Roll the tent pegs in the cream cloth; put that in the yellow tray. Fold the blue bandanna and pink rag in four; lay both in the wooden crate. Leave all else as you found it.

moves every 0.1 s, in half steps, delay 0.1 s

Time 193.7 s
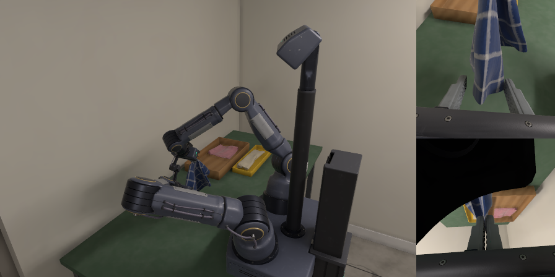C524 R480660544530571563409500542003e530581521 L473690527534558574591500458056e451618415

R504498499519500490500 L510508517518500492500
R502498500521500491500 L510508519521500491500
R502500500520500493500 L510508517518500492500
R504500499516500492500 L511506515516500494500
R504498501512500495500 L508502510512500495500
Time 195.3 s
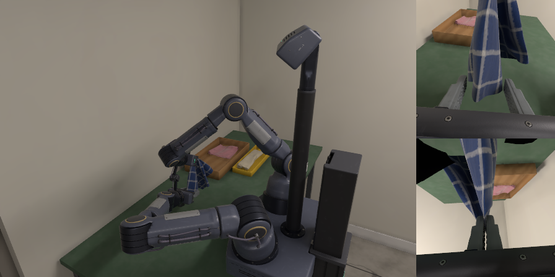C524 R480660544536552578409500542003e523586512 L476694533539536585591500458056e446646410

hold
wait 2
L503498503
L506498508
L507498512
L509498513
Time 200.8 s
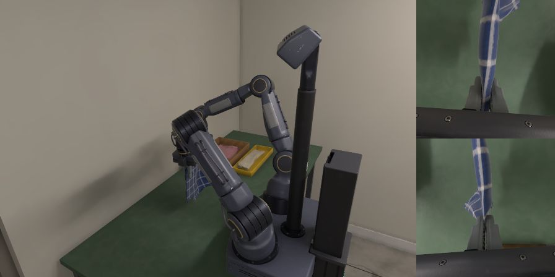C524 R486670567496600492409500542003e557578554 L472677536504600508591500458010e484586461

hold
hold
hold
R505502489500506500500 L499502494500506502500
R509506480500512500500 L501506488500512502500
R517512465500518500500 L501512480500518500500
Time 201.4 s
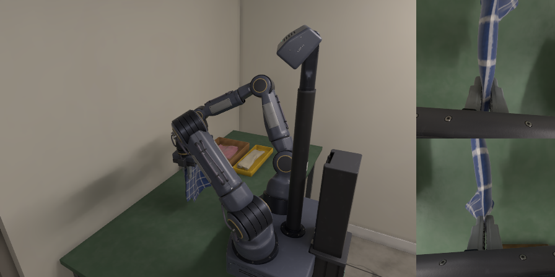C524 R486671566496600492410500545003e557578553 L472677536503600508589500455010e484586461

R524520450500526500500 L498520473500526500500
R529524437500534500500 L500526465500534500500
R533528430500540500500 L499528461500540500500
R534530426500542500500 L498528458500542500500
R534530428500540500500 L499530461500540500500
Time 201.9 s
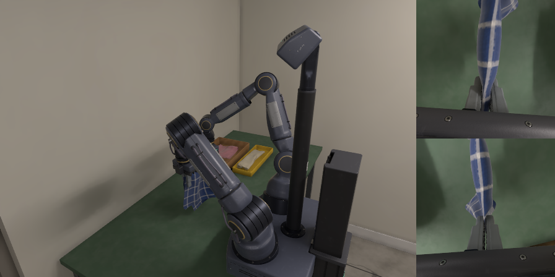C524 R494677551494600494428499569003e561574548 L472684527506600506572500431010e480587457

R531534438500536500500 L500534467500536500500
R525538448500532500500 L498540475502532500500
R514546468501524502500 L495548485503522503500
R505554489505514503500 L495554497505512503500
R496558509507506504500 L491556512507506504500
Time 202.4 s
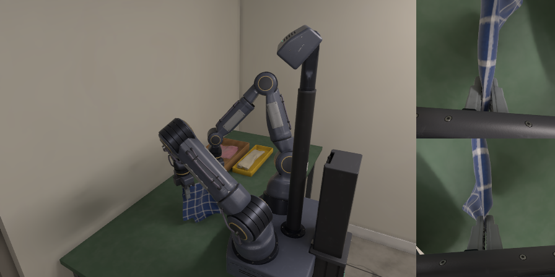C524 R500689538491600497450498587003e559572543 L471695521506600506550502413010e474590454

R488558526507502504500 L486554523509502504500
R481558539509500506500 L482550533509500506500
R476558548511500507500 L479546538511498507500
R473556553511500507500 L478544542511500507500
R471554555511500507500 L477542544511500507500
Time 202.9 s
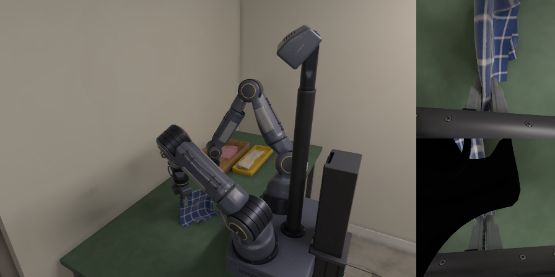C524 R494705547487599505451489587003e544578543 L466710529502599514548512413010e470598462

R471554555513500507500 L477542544511500507500
R472554555513502505500 L475540543511500505500
R472554555511502505500 L475540543511500505500
R472554555511500507500 L474542541511500507500
R475548552511500507500 L477538538511498507500
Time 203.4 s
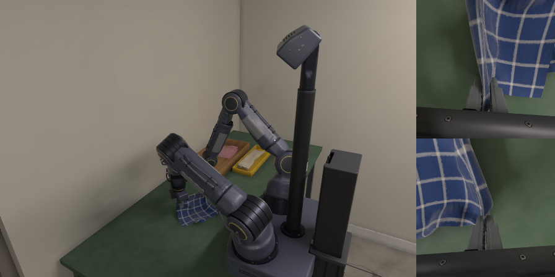C524 R486721562482597515453478585003e527590543 L459722542497597524547522415009e468609471

R479540544509500504500 L480530532509498506500
R486530532508502502500 L487520521507500504500
R493518519506502501500 L491512512
R500506508
hold
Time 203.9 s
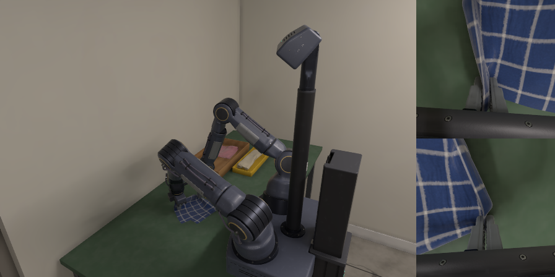C524 R481729571478595521453471584003e518599543 L455729549494595529546529416009e467618476

hold
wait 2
R503504505500500500521 L497498497500500500514
R502504507 L496498499
L496498499
R501504504 L498498500
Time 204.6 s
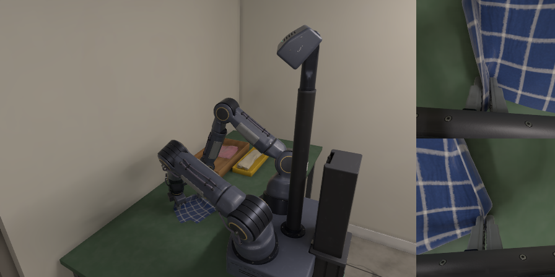C524 R481729571477595520453471583006e518600544 L455729550494595530546529416016e467618476

L502496500
R500496500 L502496500
R499494504 L499496504
R496492509 L496494507
R492488515 L492488515
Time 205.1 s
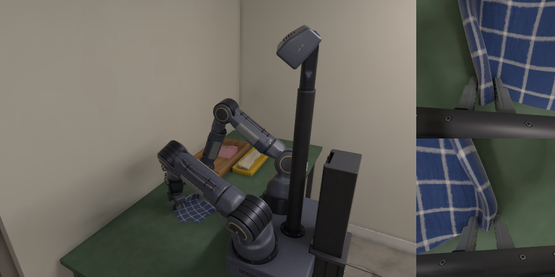C524 R480729573478595521453471583024e518600545 L454729550494595530546529416023e467619476

R489482520 L489480520
R487466520 L489466520
R488452516500500498505 L489452514500498500505
R490444500499500496500 L489442495497490497500
R490446483495500495509 L487444470493484494508
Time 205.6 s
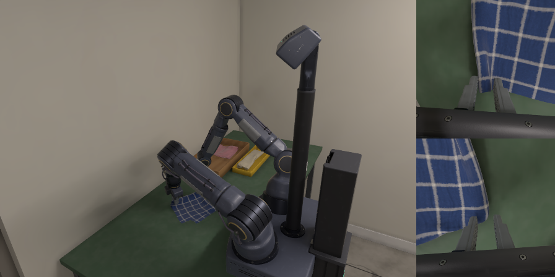C524 R477722578479595521453471583024e525597551 L451721555494595529547529416023e467618476

R486456464490500491500e521484505 L483450442490474491500
R484468447487498487513 L478462419484464488504
R482478438485498484500 L475472406480458487500
R481484434485498484500 L475474399480454487500
R481488432485498484500 L479476396480452489500
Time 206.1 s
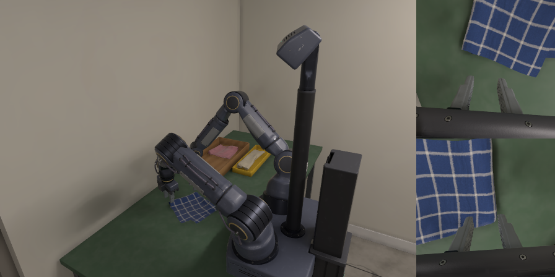C524 R473712567488599512450484585037e529593552 L446710539496599516570514430035e467607467

R479490431487500487500 L487478398481452491500
R481496434490500491500 L503482402485450494500
R483502434493500494500 L516484399488446497503
R481508434497502497500 L532484399494442499500
R481514434499502498500 L544486403498442500500
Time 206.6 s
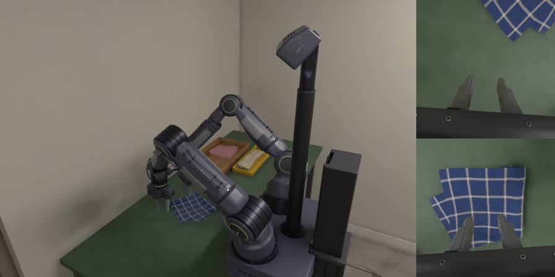C524 R467710549499600501449499586037e524596548 L444704511500600501596501471035e470595456

R481518434500502500500 L548486402500440500500
R482518436500504500500 L547488406500442500500
R485516441 L543488414500446500500
R487512452 L536490428500456500500
R491508467 L527492449499470498500
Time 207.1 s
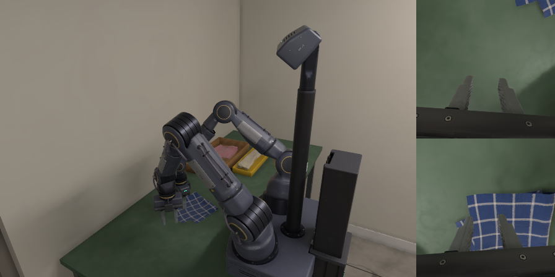C524 R462715531501600500451500587037e516599538 L456701485499600501597501525038e481581443

R495504478500500502500 L518496467499482498500
L510498484498490500500
hold
hold
R502500499
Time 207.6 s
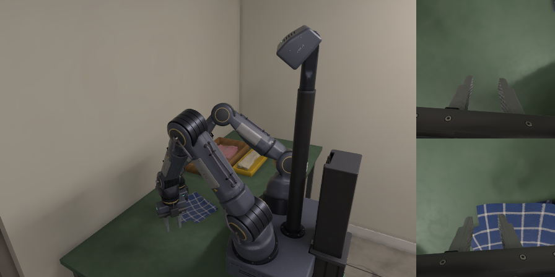C524 R460716526500600500451500587037e514600535 L460700477500600500591500541038e485578439

hold
hold
R502498500 L502498500
hold
L501498502
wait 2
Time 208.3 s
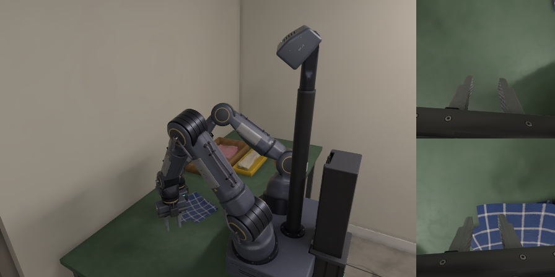C524 R460716526500600500451500587037e514601535 L460700477500600500591500541038e485578439

L502498499
R504502501
R503508503
R504518507
R504530509
R505538512
R505542512
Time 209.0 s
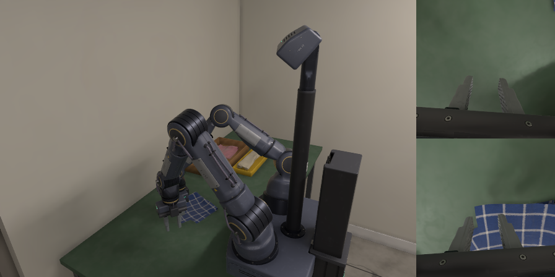C524 R461720527500600500451500587037e513603536 L460700477500600500591500541038e485578439

R506542510
R504536507
R501526504
R501520502
R502514500
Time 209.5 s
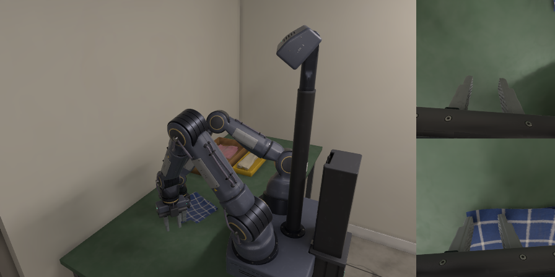C524 R462731530500600500451500587037e509610537 L460700477500600500591500541038e485578439

R502510500
R502512500
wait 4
L502498500
R502512500500498500490
R502514500
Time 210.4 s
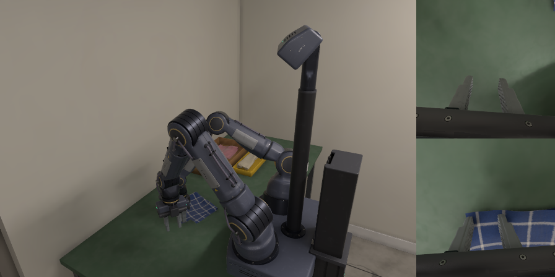C524 R461732530500600500451500587037e508611537 L460700477500600500591500541038e485578439

R504514499500500500490
R504512499
R504512499500500500490
R504514499500500500490
R504514499500500500490
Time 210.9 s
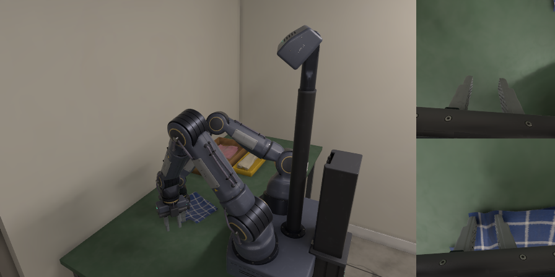C524 R461732530500600501451499587027e508611537 L460700477500600500591500541038e485578439

R504516499498500500490
R506514501498500500491
R506512501500500500491
R506512499500500500491
R506510499
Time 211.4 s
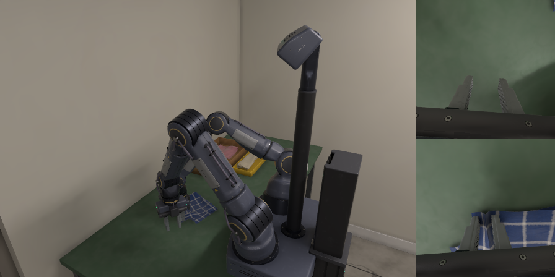C524 R461732530500600500451500587018e508611537 L460700477500600500591500541038e485578439

R506508499
R506506501500500498495
R504502501
R503498503
R502490507
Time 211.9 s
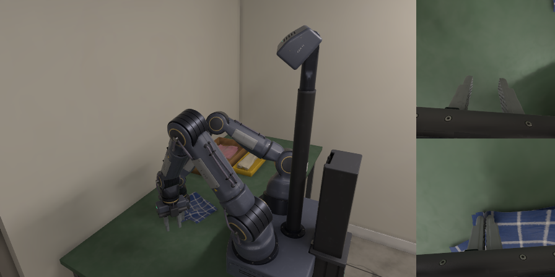C524 R461732530500600500451500587002e508611537 L460700477500600500591500541038e485578439

R502478511
R499466512
R496458516
R496460516
R496466516
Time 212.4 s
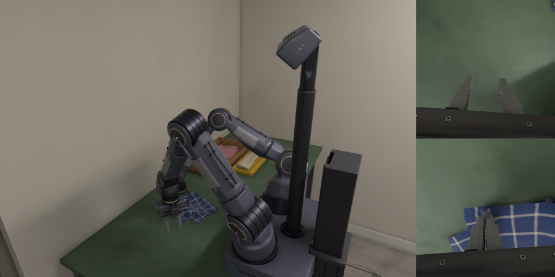C524 R461725533500600500451500587002e511607539 L460700477500600500591500541038e485578439

R497472512
R500480508
R501490504
hold
hold
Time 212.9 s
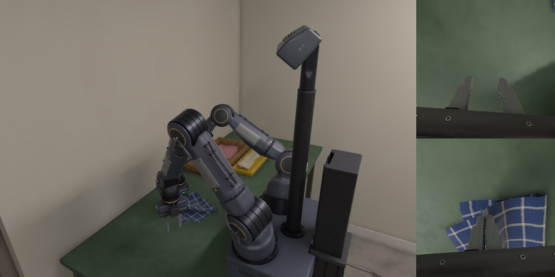C524 R460719536500600500451500587002e514604541 L460700477500600500591500541038e485578439

hold
hold
R504496507498500501500 L506502508502494500500
R508492518495500503500 L512504519502484500500
R513488532493500504500 L520510536500472500500
R518484545489500504500 L527514552500460500500
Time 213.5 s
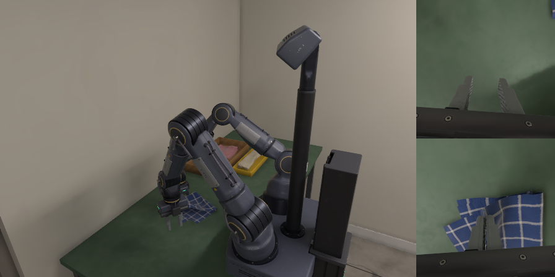C524 R460718538499600498451502587002e515603543 L461701480500600500587500549038e485578440

R523480559485498505500 L532518565500450500500
R525478566483500504500 L536520572500442500500
R523478559485500505500 L536522574500442500500
R518480552487500503500 L536526572502444500500
R514486534491500502500 L531530567502448500500
